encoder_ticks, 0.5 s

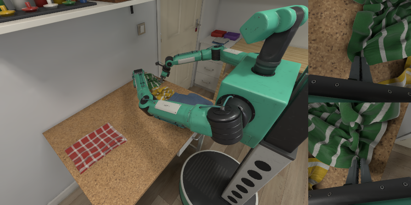R joints 77 36 -91 73 79 -58 10, 762 -230 796, 31 17 -94, 48 -88 0, 6. L joints 69 0 -66 42 62 -69 -10, 803 -26 796, 23 -25 -94, -72 -69 1, 3. Torso joints 585. Base. Camera 14 655 1555, 52 -54 -66, -75 -66 -4
2924,2458,1011,2876,2942,1385,2165,6,2833,2054,1300,2522,2758,1258,1932,3,585,0,0,2048

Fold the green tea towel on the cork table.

2977,2458,1015,2889,2985,1335,2135,7,2858,2105,1314,2632,2766,1185,1981,6,585,0,0,2048
